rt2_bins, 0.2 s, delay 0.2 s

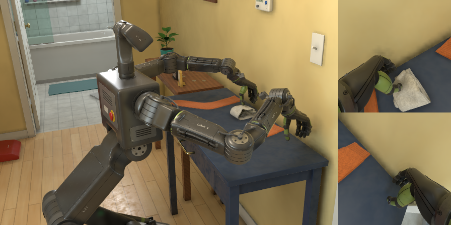R 576 -346 206, 2 1 -100, 99 10 2, 45, tips 15 17 124, 21 76 126, 4 77 125, -13 78 122, -28 80 109. L 657 51 208, 2 -1 -100, -99 10 -2, 42, tips 15 -18 124, 21 -75 126, 4 -76 125, -13 -76 121, -27 -78 110. Base. Camera -451 -1384 896, 39 84 -38, 89 -44 -5

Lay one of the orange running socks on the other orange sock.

0 128 128 128 128 128 128 138 128 128 128 128 128 128 128 128 128 128 128 128 128 128 128 103 108 129 128 129 114 143 128 128 128 128 128 128 128 128 128 128 127 128 128 128 128 128 128 128
